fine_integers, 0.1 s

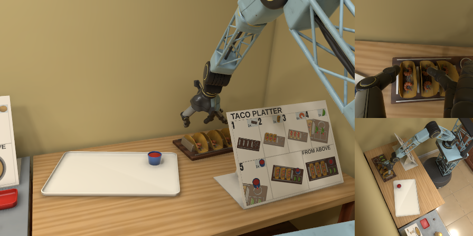R 927 88 974, 52 3 -86, 12 -99 3, 67, tips 0 -46 176, 30 122 160, 0 44 178, -30 122 160. Camera -207 509 1461, 89 -26 -37, -27 -96 4
92651,8808,97392,30189,1914,8444,6733,0,-4644,17615,3034,12190,15951,0,4420,17818,-3034,12188,15953

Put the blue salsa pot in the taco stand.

91889,15243,97389,30190,1714,9065,6818,0,-4695,17619,3034,12606,15537,0,4437,17820,-3034,12569,15571
